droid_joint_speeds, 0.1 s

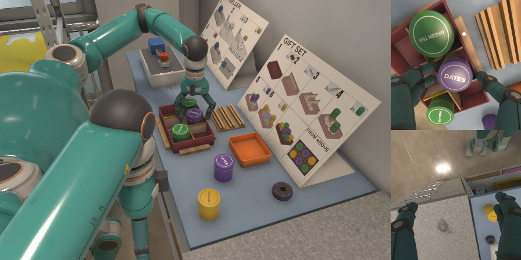R joints 119 108 -56 135 129 -104 -28, 292 -294 1071, 0 0 -100, 0 100 0, 126, tips 0 -75 146, 12 74 147, -12 74 147. L joints 105 75 -70 118 -81 90 48, 446 202 923, -1 1 -100, 94 -33 -1, 70, tips 0 44 146, 12 -43 147, -12 -43 147. Torso joints 405. Base. Camera 338 -568 1517, 11 75 -65, 99 -14 0

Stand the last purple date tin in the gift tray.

[0.00, 0.00, 0.00, 0.00, 0.00, 0.00, 0.00, 0.00, 0.000, 0.000, 0.000, 0.000, 0.000, 0.000, 0.000, 0.000, 0.000, 0.09, -0.01, 0.06, -0.02, 0.10, 0.09, 0.02, 0.39, 0.000, 0.000, 0.000, 0.000, 0.000, 0.000, 0.000, 0.000, 0.000, 0.000, 0.000, 0.000, 0.00]
